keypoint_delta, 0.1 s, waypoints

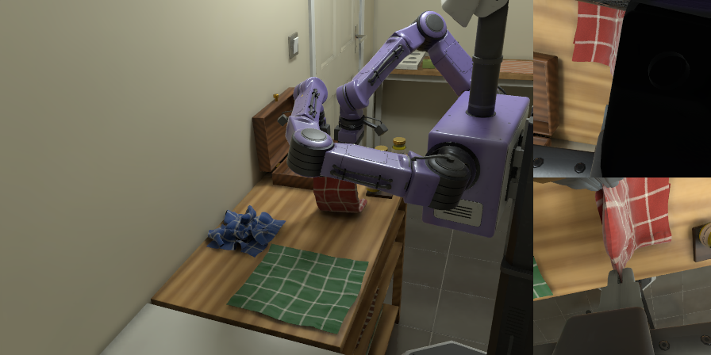R 198 652 1348, -2 100 6, 41 -5 91, 3. L 103 652 1392, 5 100 3, -41 5 -91, 3. Base. Camera 1642, -3 45 89, 100 7 0

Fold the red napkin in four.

R496520484497500506492501498 L492520484502501496503500506 B500500500
